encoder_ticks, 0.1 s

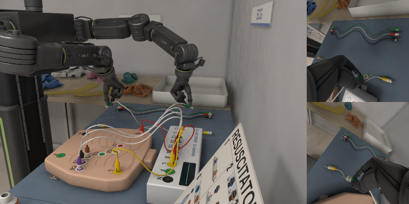R joints 85 25 -97 116 78 -57 9, 373 39 129, -4 -17 -98, 11 98 -18, 2, tips 15 28 104, 15 47 106, 6 37 53, -8 36 48, -18 35 43. L joints 97 16 -122 52 -67 79 12, 640 179 123, 48 -11 -87, 82 -30 49, 2, tips 13 -29 105, 13 -49 106, 5 -38 53, -8 -36 47, -18 -35 43. Torso joints 729. Base. Camera 955 -721 431, -44 85 -30, 89 46 0
3011,2338,941,3371,2939,1400,2154,2,15,28,104,15,47,106,6,37,53,-8,36,48,-18,35,43,3148,2233,659,2641,1284,2947,2185,2,13,-29,105,13,-49,106,5,-38,53,-8,-36,47,-18,-35,43,729,0,0,2048

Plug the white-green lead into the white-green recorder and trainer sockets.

3043,2447,910,3465,2769,1378,2228,0,16,40,100,16,33,100,6,37,53,-8,35,48,-18,35,43,3128,2227,711,2599,1428,2918,2266,0,14,-42,100,15,-36,101,5,-38,53,-8,-36,47,-18,-35,43,730,0,0,2048
